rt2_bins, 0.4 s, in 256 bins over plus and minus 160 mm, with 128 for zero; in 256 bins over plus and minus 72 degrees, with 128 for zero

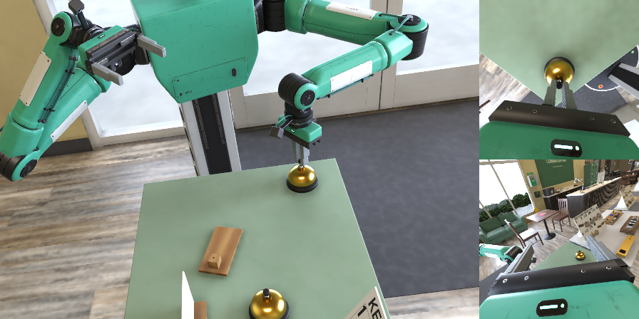R 481 -222 454, 82 54 -17, 55 -84 -3, 110. L 492 115 83, 0 0 -100, -94 -34 0, 13. Camera 1374 -256 878, -76 18 -63, 32 94 -12

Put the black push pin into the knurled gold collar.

0 128 128 128 128 128 128 0 128 128 123 128 128 128 238
